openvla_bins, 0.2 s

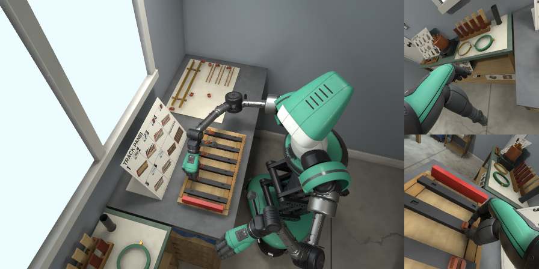R -29 209 1339, 12 68 73, -32 72 -62, 2, tips 15 35 124, 16 60 125, 7 44 66, -10 42 59, -21 41 54. L 112 393 981, -1 60 80, 95 -24 19, 96, tips 15 12 123, 21 -106 124, 4 -106 125, -13 -107 122, -28 -104 102. Base. Camera 2046, 0 -60 -80

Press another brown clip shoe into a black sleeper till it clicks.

127 130 130 129 129 127 0 129 130 127 128 127 128 128 128 127 128 128 128 128 128 128 128 128 128 128 128 128 255 128 128 128 128 128 128 128 128 128 128 128 128 128 128 128 128 128 128
